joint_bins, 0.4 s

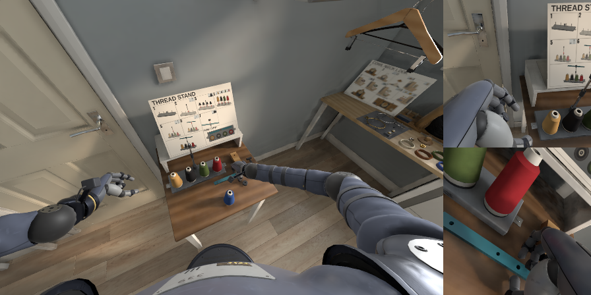R joints 44 33 -88 78 18 -36 60, 536 -134 -1, 0 0 -100, 95 32 0, 16, tips 17 25 106, 17 69 107, 6 44 74, -10 40 66, -21 39 60. L joints -14 100 -30 142 -5 -42 147, 391 286 271, 28 -50 -82, -87 -50 1, 27, tips 15 -18 124, 15 -76 125, 6 -43 74, -10 -40 66, -21 -40 59. Torso joints 799. Base. Camera 126 -8 766, 63 -7 -77, -10 -99 0

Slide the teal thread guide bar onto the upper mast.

127 127 128 126 128 129 128 31 129 132 128 129 124 128 128 128 128 128 128 128 128 128 128 128 128 128 128 128 128 128 71 128 128 128 128 128 128 128 128 128 128 128 128 128 128 128 128 128 128 128
